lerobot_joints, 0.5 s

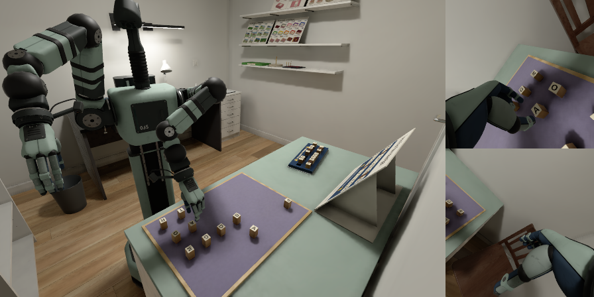R joints 165 -13 -38 115 -39 -18 -2, 482 -293 303, 0 0 -100, 100 0 0, 81, tips 13 -10 103, 18 89 104, 3 90 105, -11 90 102. L joints 111 -2 61 92 68 17 12, 527 -7 78, 0 1 -100, -99 -14 0, 20, tips 13 -17 104, 13 -62 105, 5 -37 62, -8 -34 55. Torso joints 693. Base. Camera 1002 -182 561, -76 46 -45, 52 85 -1
{"right_j1.pos": 164.7, "right_j2.pos": -13.3, "right_j3.pos": -37.6, "right_j4.pos": 114.9, "right_j5.pos": -38.8, "right_j6.pos": -18.1, "right_j7.pos": -2.4, "right_grip.pos": 100, "right_thumb_x.pos": 12.5, "right_thumb_y.pos": -10.4, "right_thumb_z.pos": 103.3, "right_index_x.pos": 17.7, "right_index_y.pos": 89.0, "right_index_z.pos": 104.3, "right_middle_x.pos": 3.3, "right_middle_y.pos": 89.6, "right_middle_z.pos": 105.3, "right_ring_x.pos": -10.5, "right_ring_y.pos": 89.9, "right_ring_z.pos": 102.2, "left_j1.pos": 110.9, "left_j2.pos": -1.8, "left_j3.pos": 61.3, "left_j4.pos": 92.3, "left_j5.pos": 67.8, "left_j6.pos": 16.9, "left_j7.pos": 11.6, "left_grip.pos": 25, "left_thumb_x.pos": 12.7, "left_thumb_y.pos": -17.0, "left_thumb_z.pos": 104.3, "left_index_x.pos": 12.6, "left_index_y.pos": -62.3, "left_index_z.pos": 105.4, "left_middle_x.pos": 5.2, "left_middle_y.pos": -36.7, "left_middle_z.pos": 61.9, "left_ring_x.pos": -8.2, "left_ring_y.pos": -33.8, "left_ring_z.pos": 55.2, "t1.pos": 693.0, "forward.pos": 0.0, "left.pos": 0.0, "turn_left.pos": 0.0}

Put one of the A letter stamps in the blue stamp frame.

{"right_j1.pos": 164.7, "right_j2.pos": -13.3, "right_j3.pos": -37.6, "right_j4.pos": 114.9, "right_j5.pos": -38.8, "right_j6.pos": -18.1, "right_j7.pos": -2.4, "right_grip.pos": 100, "right_thumb_x.pos": 12.5, "right_thumb_y.pos": -10.3, "right_thumb_z.pos": 103.3, "right_index_x.pos": 17.8, "right_index_y.pos": 89.0, "right_index_z.pos": 104.3, "right_middle_x.pos": 3.3, "right_middle_y.pos": 89.6, "right_middle_z.pos": 105.3, "right_ring_x.pos": -10.6, "right_ring_y.pos": 89.9, "right_ring_z.pos": 102.2, "left_j1.pos": 106.3, "left_j2.pos": -4.3, "left_j3.pos": 57.9, "left_j4.pos": 89.3, "left_j5.pos": 65.0, "left_j6.pos": 20.0, "left_j7.pos": 12.2, "left_grip.pos": 13, "left_thumb_x.pos": 12.8, "left_thumb_y.pos": -21.6, "left_thumb_z.pos": 103.5, "left_index_x.pos": 12.7, "left_index_y.pos": -56.0, "left_index_z.pos": 104.6, "left_middle_x.pos": 5.2, "left_middle_y.pos": -36.9, "left_middle_z.pos": 62.2, "left_ring_x.pos": -8.2, "left_ring_y.pos": -33.8, "left_ring_z.pos": 55.3, "t1.pos": 693.1, "forward.pos": 0.1, "left.pos": 0.1, "turn_left.pos": 0.0}
